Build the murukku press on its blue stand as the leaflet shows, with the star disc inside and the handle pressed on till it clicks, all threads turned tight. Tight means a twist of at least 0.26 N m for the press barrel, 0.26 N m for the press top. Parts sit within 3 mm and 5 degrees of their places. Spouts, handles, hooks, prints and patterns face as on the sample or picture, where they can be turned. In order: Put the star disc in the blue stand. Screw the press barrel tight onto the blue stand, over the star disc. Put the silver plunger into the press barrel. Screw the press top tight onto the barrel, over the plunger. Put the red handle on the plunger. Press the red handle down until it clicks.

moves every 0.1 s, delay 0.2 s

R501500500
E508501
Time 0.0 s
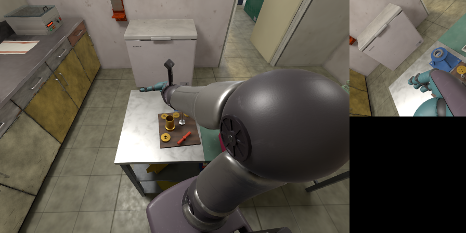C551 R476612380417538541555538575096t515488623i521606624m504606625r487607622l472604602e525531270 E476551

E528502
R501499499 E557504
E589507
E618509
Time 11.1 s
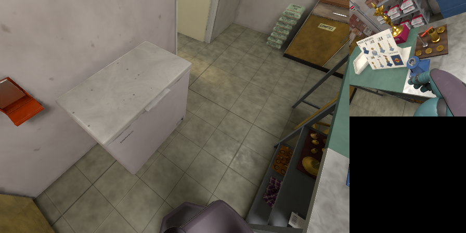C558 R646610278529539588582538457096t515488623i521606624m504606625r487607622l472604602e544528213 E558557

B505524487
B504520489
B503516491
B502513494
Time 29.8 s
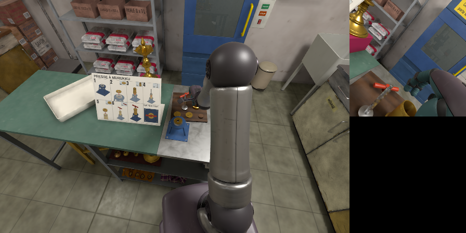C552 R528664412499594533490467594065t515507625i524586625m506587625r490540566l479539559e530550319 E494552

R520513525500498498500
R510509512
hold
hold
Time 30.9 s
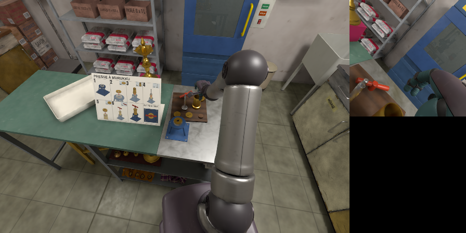C552 R538668425501595532484469594065t515507625i524586625m506587625r490540566l479539559e543559328 E494552

hold
hold
R500507501491500501500t500501500i500499500m500499500
R500515504483500501500t501506500i499497500m500497500r500500498l500500499
R501520508476501501500t500501500i500499500m500499500r500500499l500500501
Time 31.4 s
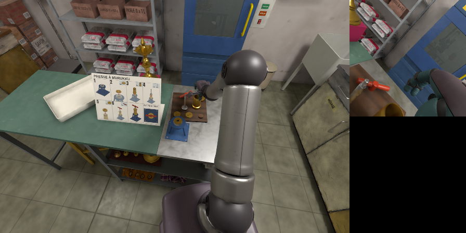C552 R538669425501595530484471594065t515507625i524586625m506587625r490540566l479539559e544559328 E494552

R503521509475501500500t500505500i500497500m500497500r500500499l500500499
R503519506481501500500t500499500i500499500m500499500r500500501l501500501
R502517502t500504500i500498500m500498500r501500500l501500500
R501514499495500500500t500499500m500500501r500500501
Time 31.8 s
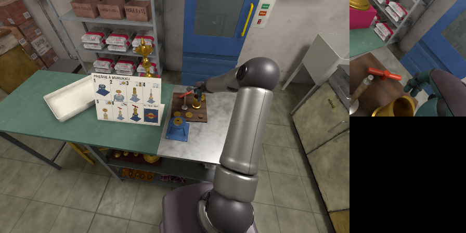C552 R537676427500600507485493599059t515510625i524584625m506584625r490540565l478539559e555565331 E494552

R500511499t500504500i500498500m500498500r500500499
Rt500499500i500499500m500499500r499500500
Ri500501500
Ri500501500r500500501
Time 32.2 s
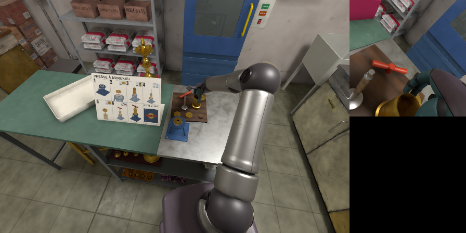C552 R538681427500600500485500599055t515512625i524582625m506583625r490540565l479539559e560571334 E494552

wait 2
Rt500505500i500495500m500495500
R500499499500499500500
Ri500495500m500495500
Rt500504500i500495500m500495500
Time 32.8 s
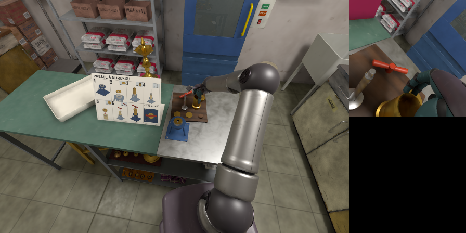C552 R538681427500600500485500599053t515513625i524581625m506580625r490540566l479539559e560572334 E494552

Rt500499500i500495500m500495500
Ri500495500m500495500
Rt500505499i500499500m500498499
Rt501516498i499496499m500496498r500500498l500500498
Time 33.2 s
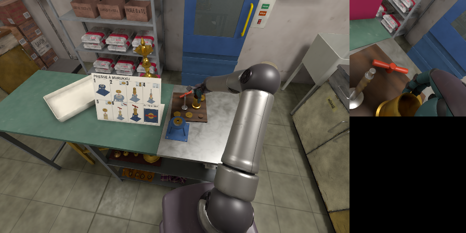C552 R538681427500600500484500599047t515514625i524575625m506575626r490540566l479539559e560572334 E494552

R500492498500498500500t502525495i499492498m500492497r500500497
R500484498500494500500t502525495i499490498m500490497l501500497
R498473496500486500500i499487498m500488497r500500497
R496465491500477500500m500487497r500500497l501501497
R491459484500465501500t501523495
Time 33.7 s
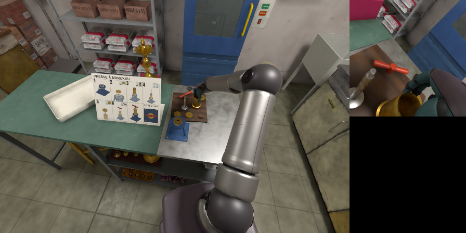C552 R538680426500600500482501598043t515517624i524575625m506575625r490540564l479539557e562572333 E494552

R486457477500455501500r500500497l500500498
R483459473501449501500r500500497l500500498
R482464470501446501500
R481470469501444501500
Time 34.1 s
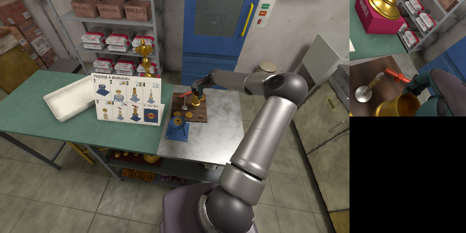C552 R535669422501600499452501588043t515517624i524575626m506575625r490540561l479540554e579576327 E494552

R479475468500444501500t502524495r500501498l500501498e513538508
R478478467500443501500
R478481466499444501500
R478484466499443501500r499501499l500501499
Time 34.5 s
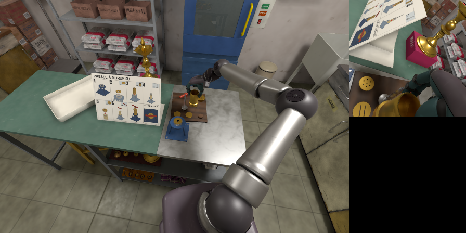C552 R528658412501600500407501538043t515517624i524575626m507575626r490541558l479540552e590590326 E494552

R477486465499444500500
R476487464499443500500
R475488462499444500500r500502499e467508525
R474490460499444500500
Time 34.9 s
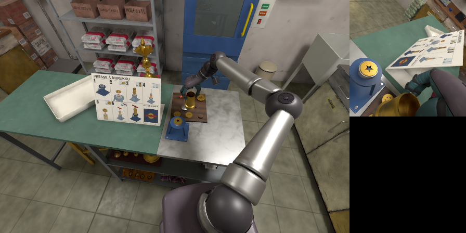C552 R522654403500600501401500484043t515517624i524575626m507575626r490541556l478541551e586594331 E494552

R473492459499445500500
R472495458499448499500
R472498459499453499500
R477504465499462499500
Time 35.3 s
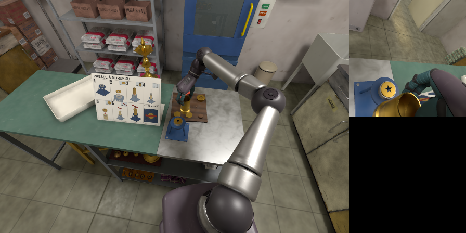C552 R515651391500600501429500430043t515517624i524575626m507575626r490543556l478542551e577596337 E494552

R483508473499473500500e485507509
R491508484499484500500e491507506
hold
hold
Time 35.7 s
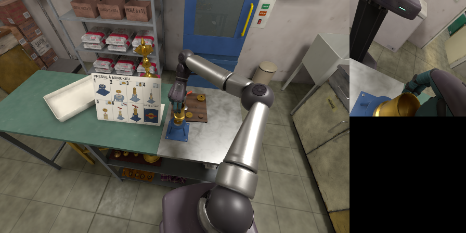C552 R506652379500600500470500405043t515517624i524575626m507575626r490543556l478542550e570596341 E494552

hold
hold
hold
R500503498
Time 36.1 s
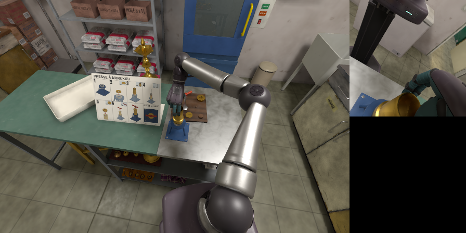C552 R506653378500600500474500404043t515517624i524575626m507575626r490543556l478542550e569596341 E494552

R500507498
R500510498
R500510498
R500509498
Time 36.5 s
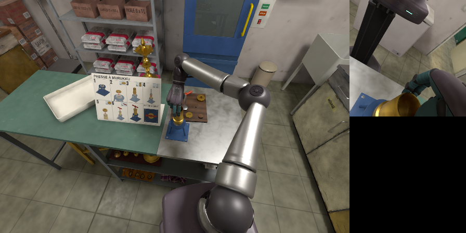C552 R506655378500600500474500404043t515517624i524575626m507575626r490543556l478542550e569597342 E494552

R500508499
R500506499
R500504499500502500500
R500502499500513500500
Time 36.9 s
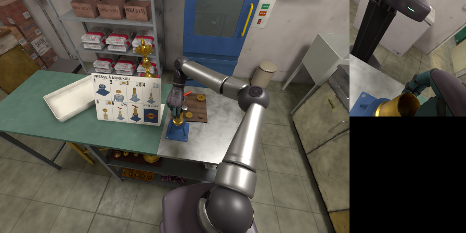C552 R505658378500600500474500404043t515517624i524575626m507575626r490543556l478542550e569598342 E494552

R500500499500528500500
R500500499501545500500e536497481
R500500499500558500500
R501500499500566501500
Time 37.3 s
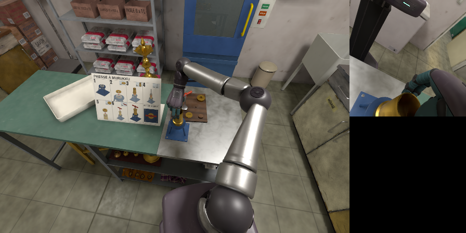C552 R505659378500600500463500407043t515516625i524574626m507574625r490543556l478542550e571598341 E494552

R501500499500569501500
R501500499500571501500e541466454
R500500499500571501500
R501500499501568501500
